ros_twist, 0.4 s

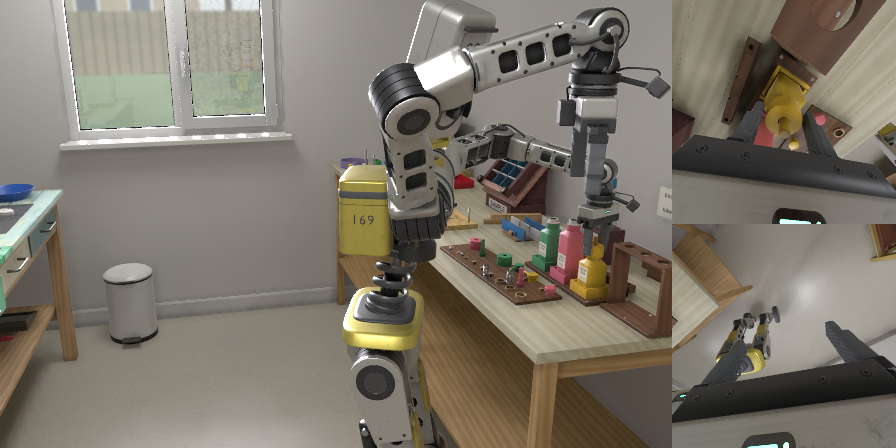R 302 -354 1331, 0 0 -100, 0 -100 0, 110. L 490 359 989, 0 0 -100, -74 -68 0, 54. Base. Camera 105 -1325 1534, -18 94 -28, 98 18 -1

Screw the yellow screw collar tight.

right_twist: {linear: {x: 0.000, y: 0.000, z: 0.000}, angular: {x: 0.00, y: 0.00, z: 0.00}}
right_gripper: {position: 0.110}
left_twist: {linear: {x: 0.000, y: -0.001, z: 0.000}, angular: {x: 0.00, y: 0.00, z: -1.62}}
left_gripper: {position: 0.041}
cmd_vel: {linear: {x: 0.000, y: 0.000}, angular: {z: 0.000}}
